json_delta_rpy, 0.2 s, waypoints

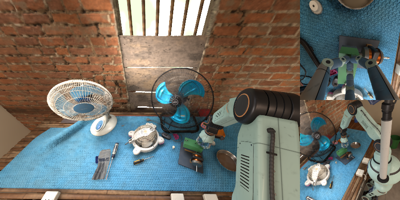R 453 -171 857, -1 0 -100, -73 68 1, 1, tips 0 -9 145, 6 5 145, -6 4 144. Base. Camera 57 211 1569, 80 1 -60, 1 -100 0

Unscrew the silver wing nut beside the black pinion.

{"arm": {"position": {"x": 1.6, "y": -1.4, "z": 0.1}, "rotation": {"roll": 0.0, "pitch": -0.1, "yaw": -0.2}, "thumb": {"thumb_x": 0.0, "thumb_y": -0.2, "thumb_z": 0.1}, "index": {"index_x": 0.2, "index_y": -0.9, "index_z": 0.2}, "middle": {"middle_x": -0.1, "middle_y": -0.4, "middle_z": -0.1}}}
